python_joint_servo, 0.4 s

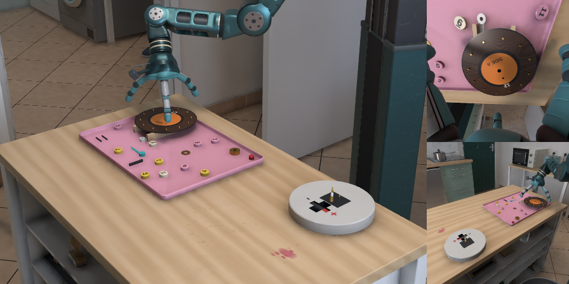R joints 16 27 68 40 -104 82, 513 -55 66, 0 0 -100, -2 -100 0, 148, tips 0 -109 135, 94 54 138, -94 54 137. Torso joints 761. Base. Camera 684 1746 860, -15 -88 -45, -98 18 -2
arm.servo_j([0.285, 0.472, 1.191, 0.696, -1.812, 1.427])
arm.gripper.move(0.148)
arm.move_thumb(0.000, -0.109, 0.135)
arm.move_index(0.094, 0.054, 0.138)
arm.move_middle(-0.094, 0.054, 0.137)
torso.move(0.761)
base.move(0.000, 0.000, 0.000)

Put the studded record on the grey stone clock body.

arm.servo_j([0.296, 0.466, 1.156, 0.687, -1.788, 1.386])
arm.move_thumb(0.000, -0.104, 0.140)
arm.move_index(0.089, 0.051, 0.141)
arm.move_middle(-0.089, 0.051, 0.140)
